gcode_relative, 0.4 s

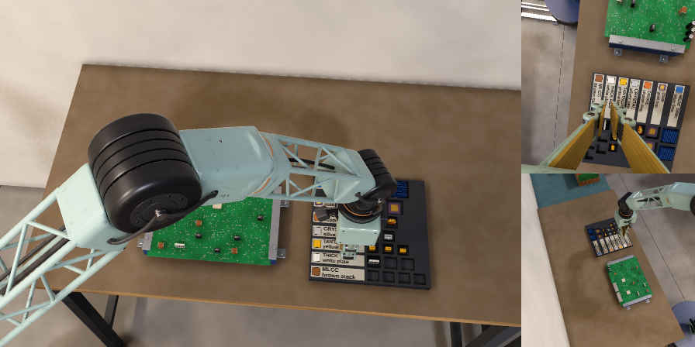R 453 -793 945, 1 -2 -100, 100 -1 1, 13. Base. Camera -82 -637 2223, 49 4 -87, 7 -100 -1

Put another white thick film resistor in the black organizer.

G91 G1 X-0.6 Y93.5 Z4.2
